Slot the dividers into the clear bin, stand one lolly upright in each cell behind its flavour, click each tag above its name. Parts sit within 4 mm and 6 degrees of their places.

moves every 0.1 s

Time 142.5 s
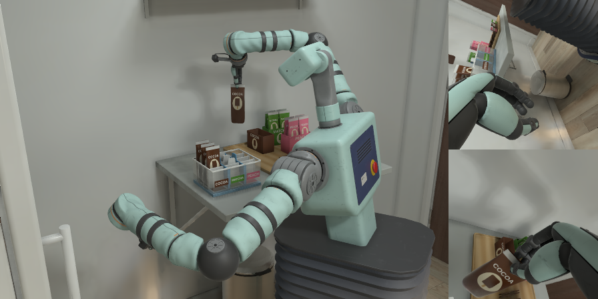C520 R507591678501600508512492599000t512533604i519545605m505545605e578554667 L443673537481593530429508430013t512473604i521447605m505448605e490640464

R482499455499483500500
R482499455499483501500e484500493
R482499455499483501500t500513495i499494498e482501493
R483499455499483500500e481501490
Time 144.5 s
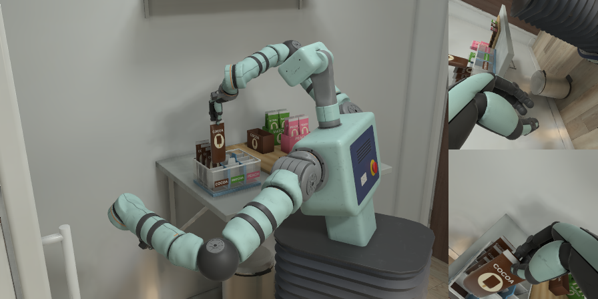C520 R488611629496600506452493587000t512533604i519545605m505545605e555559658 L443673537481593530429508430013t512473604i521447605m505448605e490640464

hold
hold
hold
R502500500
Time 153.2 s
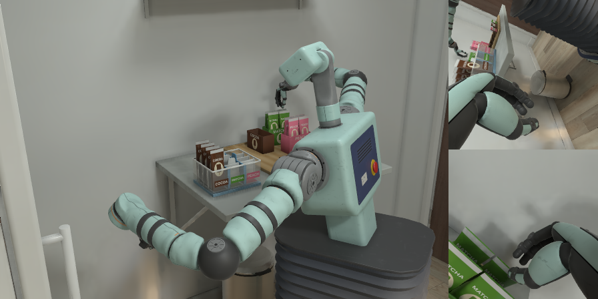C520 R561633769497600506461493592013t512527604i520552605m505552605e622592690 L444673537481593530429508430013t512473604i521447605m505448605e490640464

hold
R501504498500501499500
R502510498t500502500i500499500m500498500
R502512499500501500500t500504500i500496500m500496500
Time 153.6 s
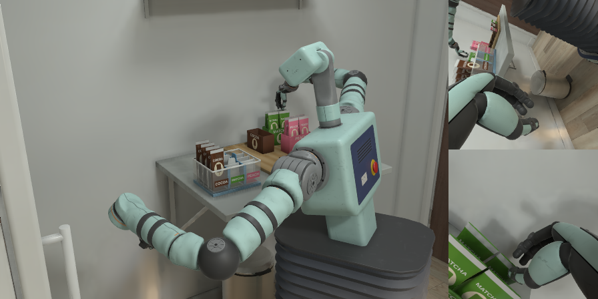C520 R561637769498600506462493592011t512528604i520552605m505551605e622593690 L444673537481593530429508430013t512473604i521447605m505448605e490640464

R501510499m500496500
R501505499t500504500i500496500m500496500
Rt500503500i500496500m500496500
Rt500503500i500496500m500496500
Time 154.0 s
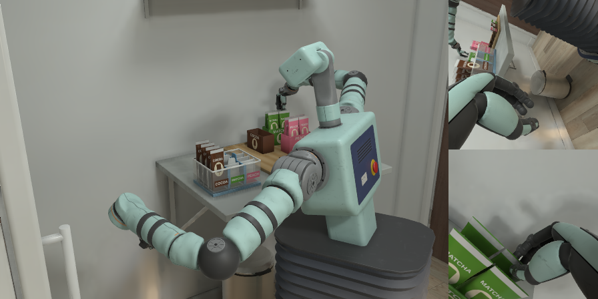C520 R561639769497600506462493592003t512531604i520547605m505547605e622593690 L444673537481593530429508430013t512473604i521447605m505448605e490640464

Ri500496500
Rt500499500i500495500m500501500
Rt501505498i500499499m500498498
R500498499t501511496i499497498m500495497
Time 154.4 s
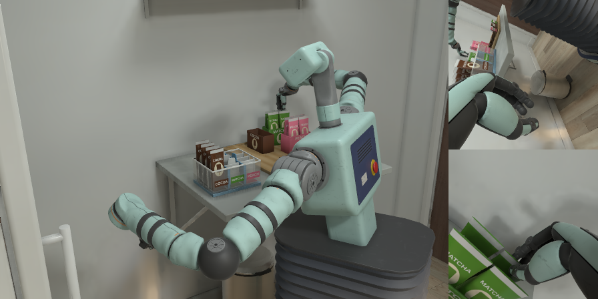C520 R561639769497600506462493592002t512531605i520544606m505546605e622593690 L444673537481593530429508430013t512473604i521447605m505448605e490640464

R501493499t502516494i498495497m500493497
R501486499
R501475498
R500464498t501513495
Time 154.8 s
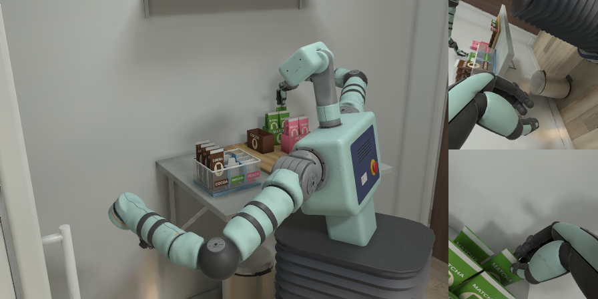C520 R562631769497600506462493592000t513533604i520545605m506545605e622592690 L444673537481593530429508430013t512473604i521447605m505448605e490640464

R500455499
R500450499
R501449499
R500449498
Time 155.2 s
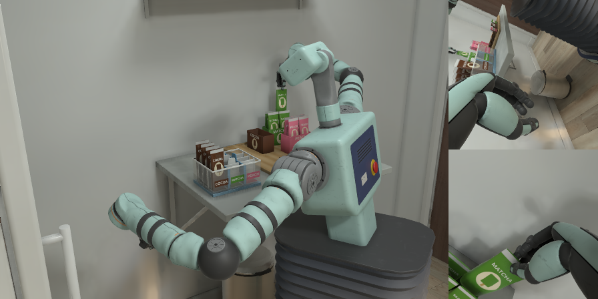C520 R561610769497600506462493592000t513533604i520545605m506545605e618590690 L444673537481593530429508430013t512473604i521447605m505448605e490640464

R499455496500500500500
R496464492
R491475487
R487485481
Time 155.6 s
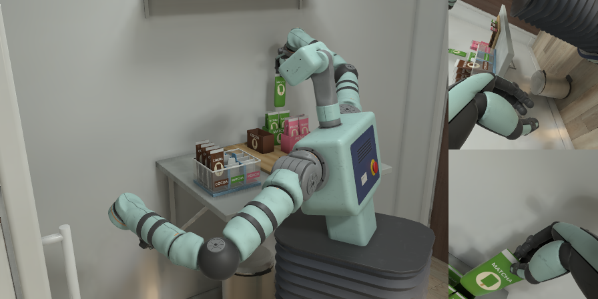C520 R559597766497600506462493592000t513533604i520545605m506545605e613587691 L444673537481593530429508430013t512473604i521447605m505448605e490640464

R482493473500499500500
R478497467
R475498463500499500500
R472499460500498500500e501495498
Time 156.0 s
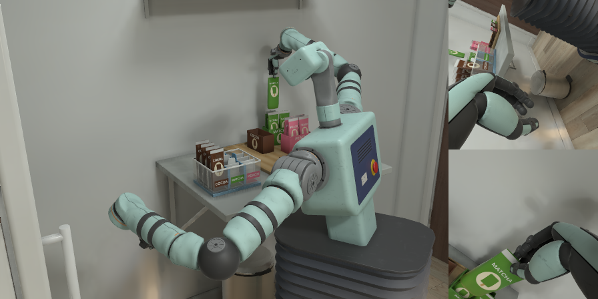C520 R550596752497600507461493592000t513533604i520545605m506545605e616586690 L444673537481593530429508430013t512473604i521447605m505448605e490640464

R470499458
R470499457499498501500
R470499458
R470499458499499500500
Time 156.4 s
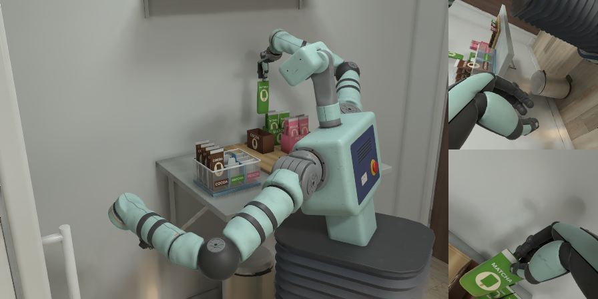C520 R535596731497600507459493591000t513533604i520545605m506545605e614584689 L444673537481593530429508430013t512473604i521447605m505448605e490640464

R470499458499498500500
R471499458
R471498458499499500500
R471498459
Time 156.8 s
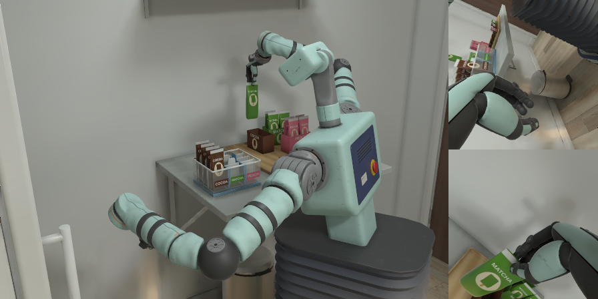C520 R523596712497600506457493590000t513533604i520545605m506545605e606581690 L444673537481593530429508430013t512473604i521447605m505448605e490640464

R471499459500498500500e474486497
R471498459
R472498459499498500500
R472499459
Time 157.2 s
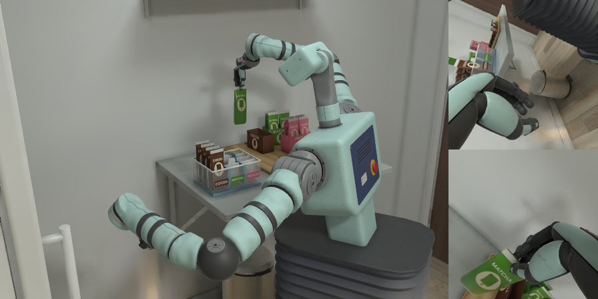C520 R510596693497600506455493589000t513533604i520545605m506545605e594575687 L444673537481593530429508430013t512473604i521447605m505448605e490640464

R471498459500499501500
R471499459500498501500
R472504460t501512495m499493496
R475509463
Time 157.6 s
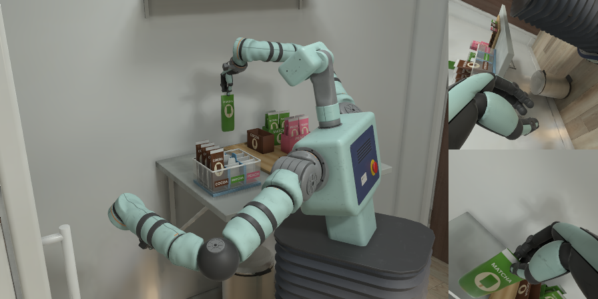C520 R497598675497600506453493588000t513533604i520545605m506545605e580569682 L443673537481593530429508430013t512473604i521447605m505448605e490640464

R479518468499499500500
R482525474
R487526481500499501500
R492522487500499501500
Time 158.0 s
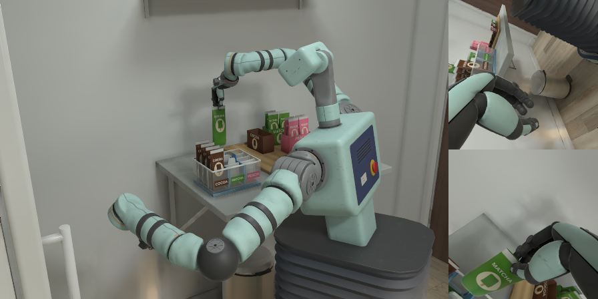C520 R490607664497600506452493588000t513533604i520545605m506545604e569569678 L443673537481593530429508430013t512473604i521447605m505448605e490640464

R497513493
hold
hold
hold
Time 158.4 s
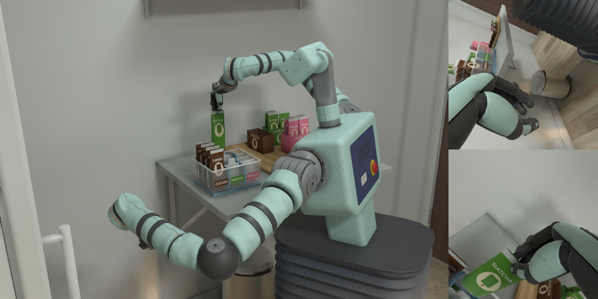C520 R489611662496600506452493587000t513533604i520545605m506544604e567570678 L444673537481593530429508430013t512473604i521447605m505448605e490640464

hold
hold
R502498501
R503498501
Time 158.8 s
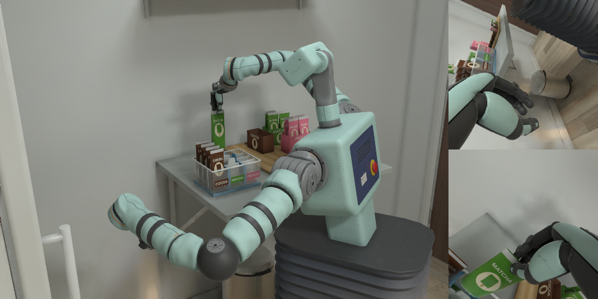C520 R489611662496600506452493587000t513533604i520545605m506544604e567570678 L443673537481593530429508430013t512473604i521447605m505448605e490640464

hold
hold
hold
R501500501500499500500
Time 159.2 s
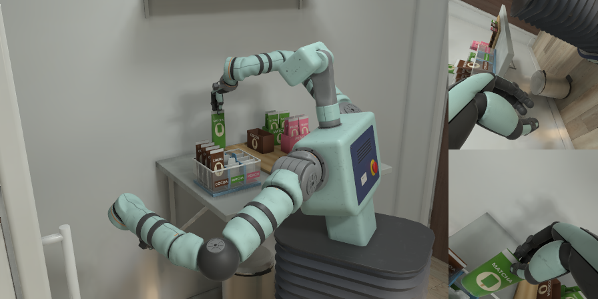C520 R489611663496600506452493587000t513533604i520545605m506544604e567570678 L443673537481593530429508430013t512473604i521447605m505448605e490640464

R501502501
R502506501501499500500
R502512500501498500500
R501523500
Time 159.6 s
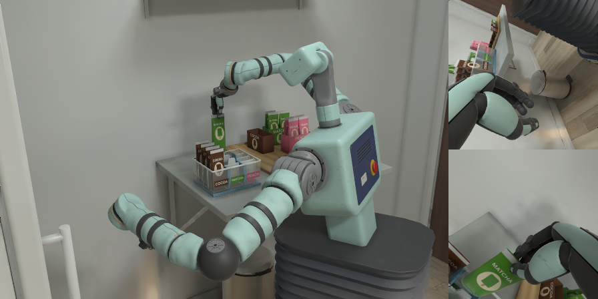C520 R489616663496600507450492586000t513533604i520545605m506544604e567572679 L443673537481593530429508430013t512473604i521447605m505448605e490640464

R501533501501499501500
R501537501
R502536501
R502527500
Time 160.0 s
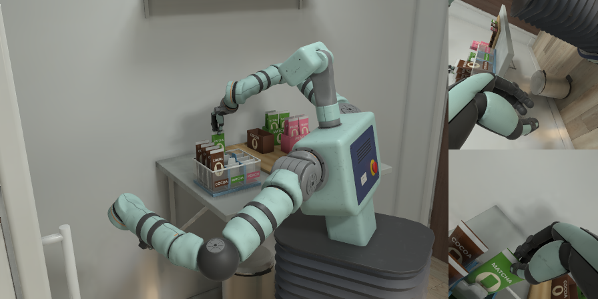C520 R489632663496600508449491586000t513533604i520545605m506544604e565578682 L443673537481593530429508430013t512473604i521447605m505448605e490640464

R502516500
R502506500
R502501500
hold
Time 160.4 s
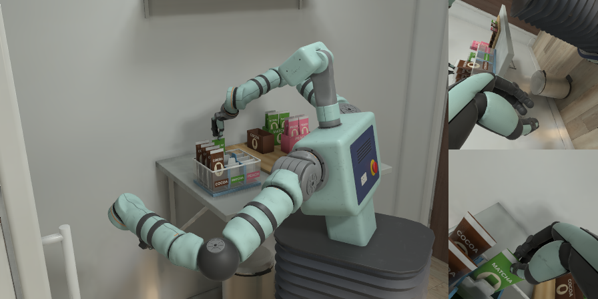C520 R489636663496600508449491586000t513533604i520545605m506544604e564581682 L444673537481593530429508430013t512473604i521447605m505448605e490640464

hold
R501499500
R501500500
R502501501
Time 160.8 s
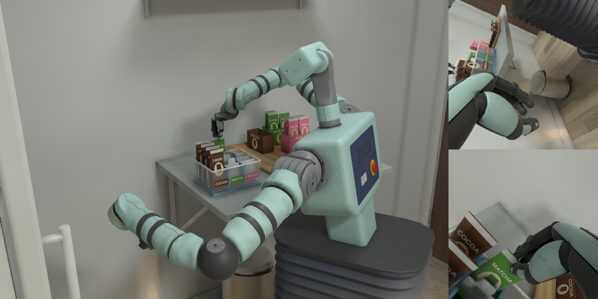C520 R489636663496600508449491586000t513533604i520545605m506544604e564581682 L443673537481593530429508430013t512473604i521447605m505448605e490640464

R502501501
R502501500
R501501500
hold
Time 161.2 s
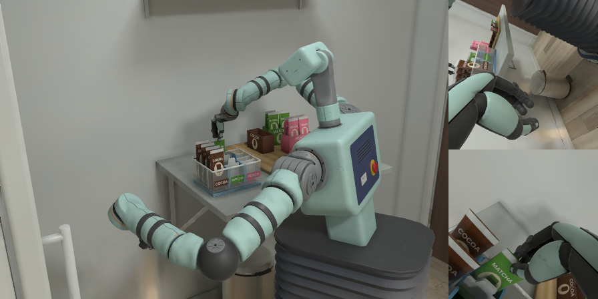C520 R489637663496600508449491586000t513533604i520545605m506544604e563581683 L443673537481593530429508430013t512473604i521447605m505448605e490640464

Rt500509497i499496498m499495498
Rt500503499i500498499m500498499
Rt500499500i500501500m500501500
Rt500499500i500501500m500501500
Rt500498500i500502500m500502500
Rt500498500i500503500m500503500
R502499500t500496500i500504500m500504500
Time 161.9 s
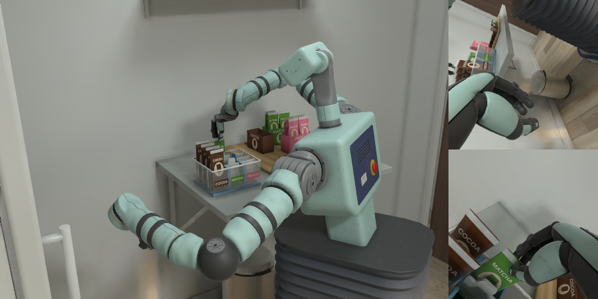C520 R489637663496600508449491586005t513530604i520548605m506547605e563581683 L443673537481593530429508430013t512473604i521447605m505448605e490640464

Rt500497500i500504500m500504500
Rm500504500
Ri500502500
Rt500499500
hold
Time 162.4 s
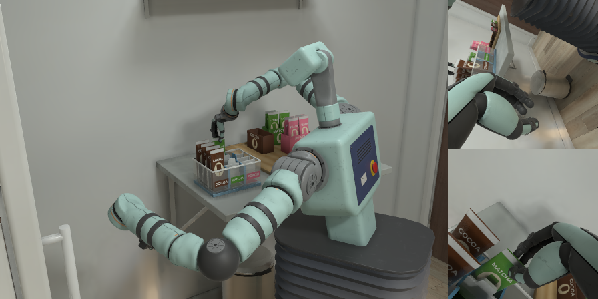C520 R489637663496600508449491586013t513527604i520552605m506552605e563581683 L443673537481593530429508430013t512473604i521447605m505448605e490640464

hold
hold
R502494500
R502489501
R504485505
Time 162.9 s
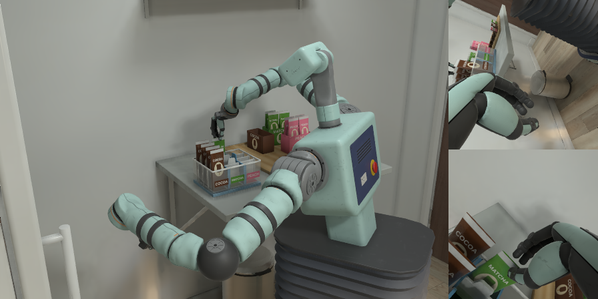C520 R489635663496600508449491586013t513527604i520552605m506552605e564580683 L443673537481593530429508430013t512473604i521447605m505448605e490640464

R508484510
R512486516500501500500
R516490522
R520494529500501500500
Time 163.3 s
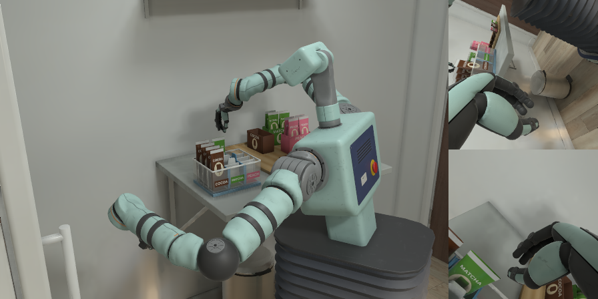C520 R494630672496600508450491586013t513527604i520552605m506552605e571579685 L443673537481593530429508430013t512473604i521447605m505448605e490640464

R523497535500502500500
R526499539
R528499541500502500500
R528499542
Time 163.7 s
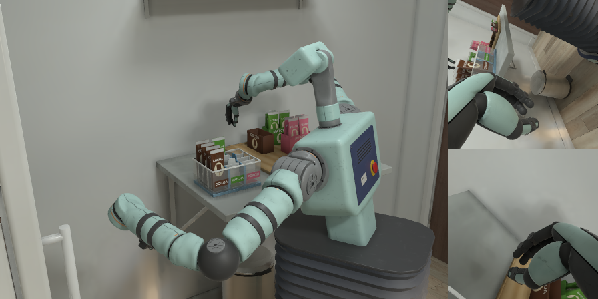C520 R505630690496600507452492588013t513527604i520552605m506552605e587583691 L444673537481593530429508430013t512473604i521447605m505448605e490640464

R528498541500502500500
R528498541
R528499542500502499500
R528499542
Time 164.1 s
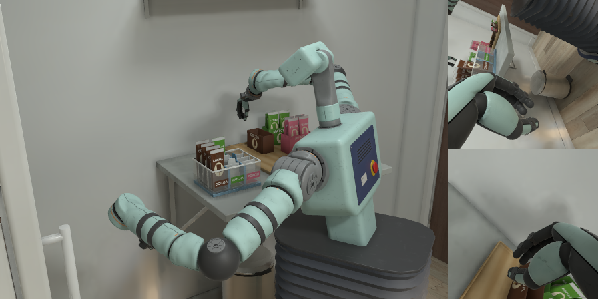C520 R516630709497600507454493589013t513527604i520552605m506552605e602587693 L444673537481593530429508430013t512473604i521447605m505448605e490640464

R528499541500502500500
R528499541
R527498541501502500500
R527498541500502500500
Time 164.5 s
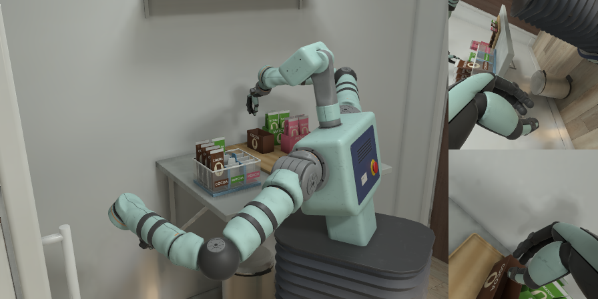C520 R526629726497600507456493590013t513527604i520552605m506552605e612590692 L444673537481593530429508430013t512473604i521447605m505448605e490640464

R528499541500502500500
R528499541
R527498540500502500500
R527498539
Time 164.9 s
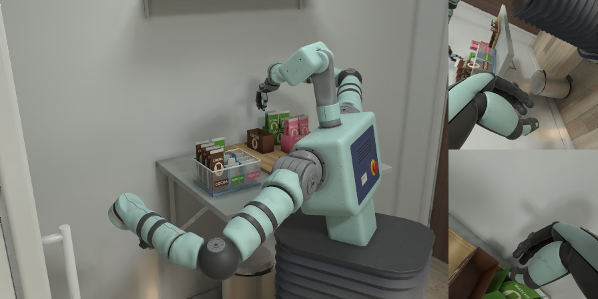C520 R539629747497600506459494591013t513527604i520552605m506552605e617591691 L444673537481593530429508430013t512473604i521447605m505448605e490640464

R525499537501502500500
R521502531
R517504525501501500500
R514506519
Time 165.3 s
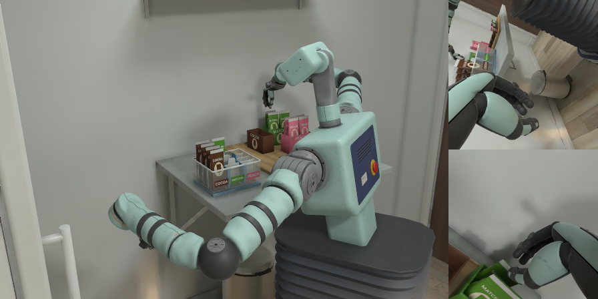C520 R547631761497600506461493592013t513527604i520552605m506552605e617592691 L444673537481593530429508430013t512473604i521447605m505448605e490640464

R510507514500501500500
R506504507
hold
hold
hold
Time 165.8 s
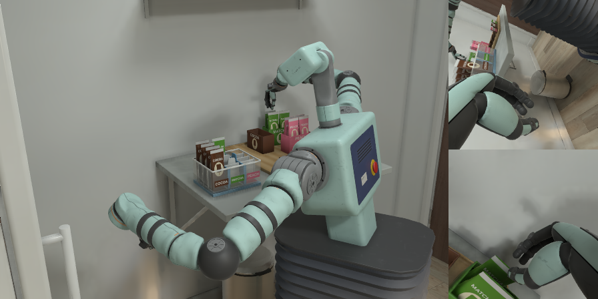C520 R548633764497600506461493592013t513527604i520552605m506552605e616593692 L444673537481593530429508430013t512473604i521447605m505448605e490640464

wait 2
R500499498
hold
R500498499
hold
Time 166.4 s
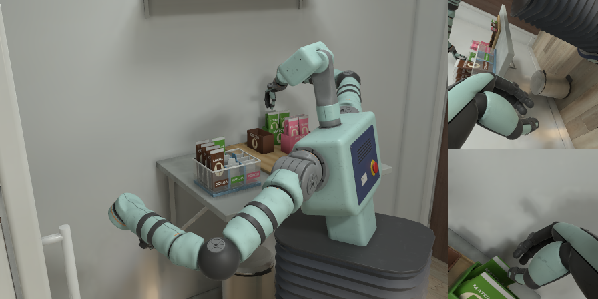C520 R548633763497600506461493592013t513527604i520552605m506552605e616593692 L444673537481593530429508430013t512473604i521447605m505448605e490640464

hold
R501504499
R501510499t500501500i500498500m500498500
R501512499500499500500t500504500i500496500m500496500
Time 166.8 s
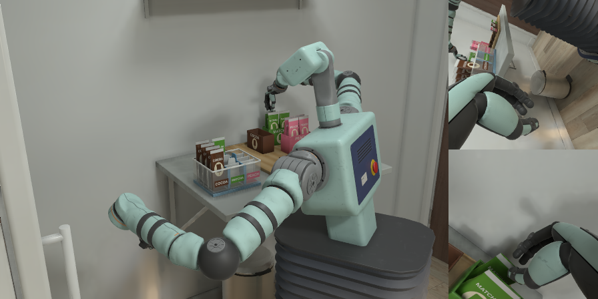C520 R548637763497600506461493592012t513527604i520551605m506551605e616594692 L444673537481593530429508430013t512473604i521447605m505448605e490640464

R501510499
R501505499i500496500m500496500
Rt500503500i500496500m499496500
Rt500503500i500496500m499496500
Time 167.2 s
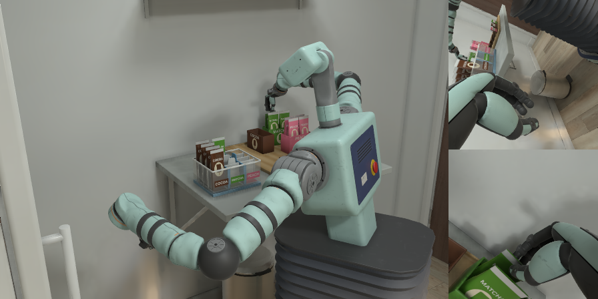C520 R548639763497600506460494592003t513531604i520547605m505546605e617594692 L444673537481593530429508430013t512473604i521447605m505448605e490640464

Ri500495500m500496500
Rt500499500i500497500m500499500
Rt501505498i499498499m500499499
R501498500t501511496i499497498m499497498
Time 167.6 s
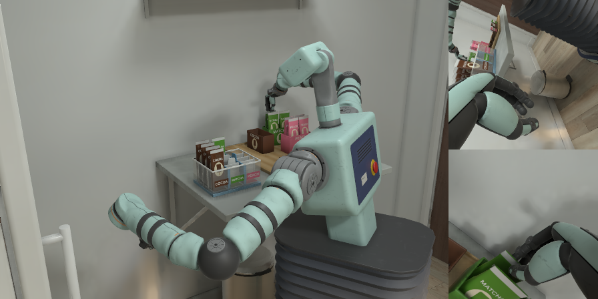C520 R548639763497600506460494592001t513531604i520544605m505545605e617594692 L444673537481593530429508430013t512473604i521447605m505448605e490640464

R501494499t502516494i499495497m499495497
R501486498t501514495m500494497
R501475499i498494498
R501465499t501512496e494492500
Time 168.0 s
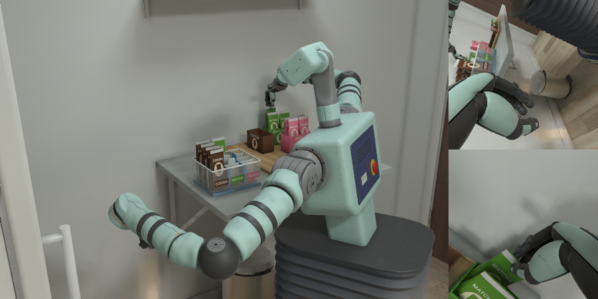C520 R548632763497600506460494592000t513533604i520545605m506545605e617593692 L444673537481593530429508430013t512473604i521447605m505448605e490640464

R500456499e491490500
R500451499i499493497
R500449498
R500450497
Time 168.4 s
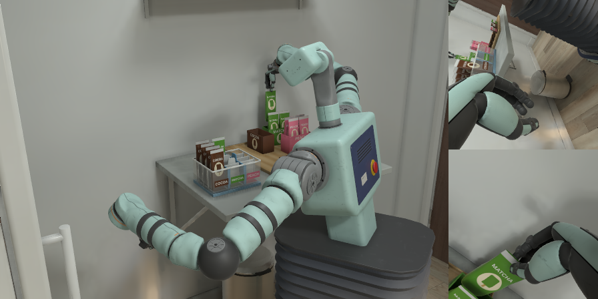C520 R548613763497600506460494592000t513533604i520545605m506545605e613589692 L444673537481593530429508430013t512473604i521447605m505448605e490640464

R498455493
R495463488
R491474482
R488484476500499500500
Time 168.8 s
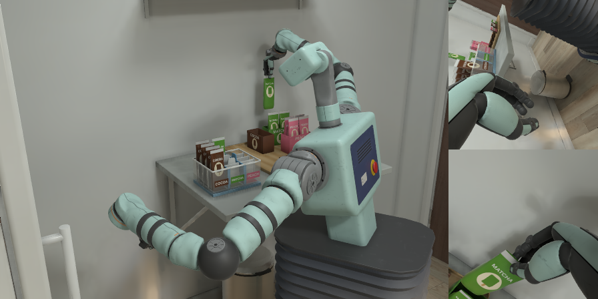C520 R545597757497600506460493592000t513533604i520544605m506545605e609585691 L444673537481593530429508430013t512473604i521447605m505448605e490640464

R484492468
R480497462500499500500
R478498458500499500500
R477498455500499500500
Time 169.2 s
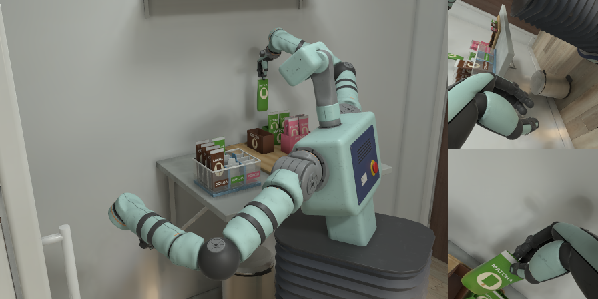C520 R536596740497600507459493591000t513533604i520544605m506545605e611585690 L444673537481593530429508430013t512473604i521447605m505448605e490640464

R477499455499498500500e496493498
R476499455
R476498455499499500500
R477499455499499500500
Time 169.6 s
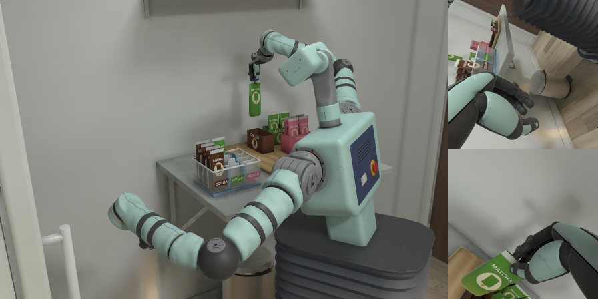C520 R527596722498600507457493590000t513533604i520544605m506545605e608582690 L444673537481593530429508430013t512473604i521447605m505448605e490640464

R477499455499498500500
R477499455
R477498456500499500500
R477498456500499500500
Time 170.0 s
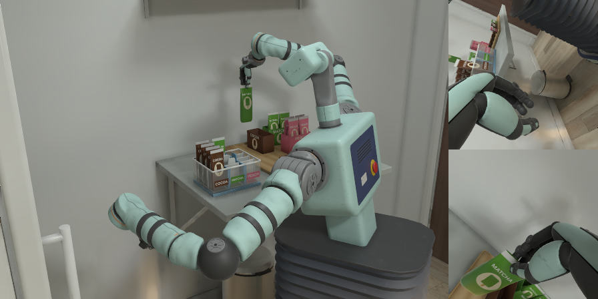C520 R516596699498600507456493589000t513533604i520544605m506545605e600577689 L444673537481593530429508430013t512473604i521447605m505448605e490640464

R477498456499498500500
R477498456
R478499456
R478499456500499501500
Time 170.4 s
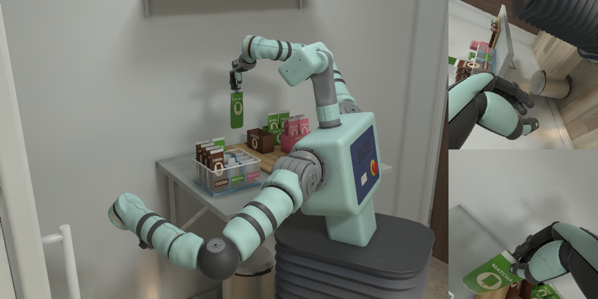C520 R507596682498600506454493589000t513533604i520544605m506545605e588571685 L444673537481593530429508430013t512473604i521447605m505448605e490640464

R478498456500498501500
R479499458
R481504463499499500500
R484510469499499500500
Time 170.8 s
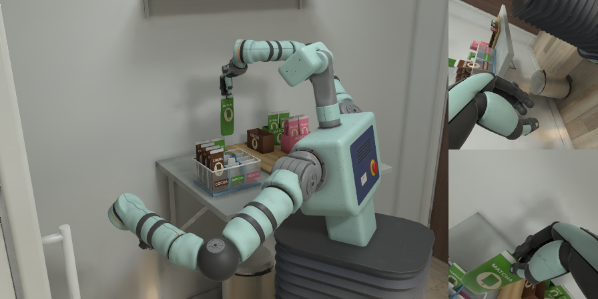C520 R497598661497600506453493588000t513533604i520544605m506545605e575564677 L443673537481593530429508430013t512473604i521447605m505448605e490640464

R488518476
R492525483
R497526490t502513495i498494498
R500522495
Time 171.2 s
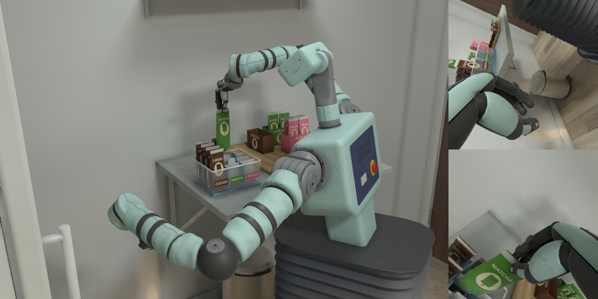C520 R494609654497600506452493588000t513533604i520545605m506545605e568565674 L443673537481593530429508430013t512473604i521447605m505448605e490640464

R501511498
R501502500
R502499500500499500500
hold
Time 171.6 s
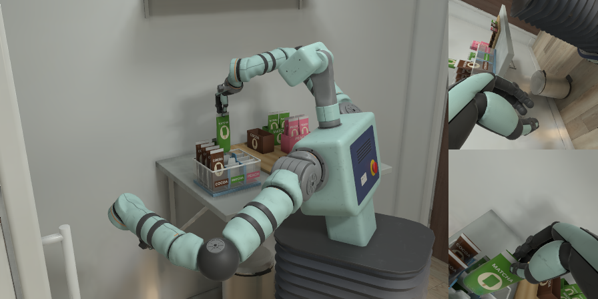C520 R494611654497600506452493587000t513533604i520545605m506545605e567566675 L443673537481593530429508430013t512473604i521447605m505448605e490640464

hold
hold
hold
R502498501
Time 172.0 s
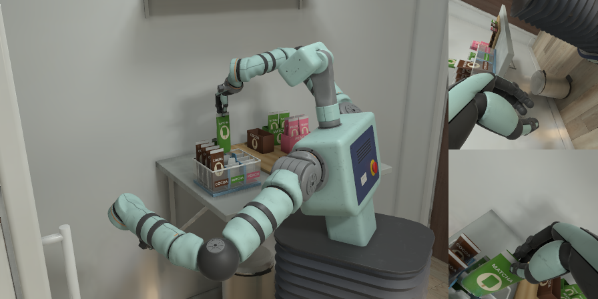C520 R494611654497600506451493587000t513533604i520545605m506545605e567566675 L443673537481593530429508430013t512473604i521447605m505448605e490640464

R502498502
hold
hold
hold
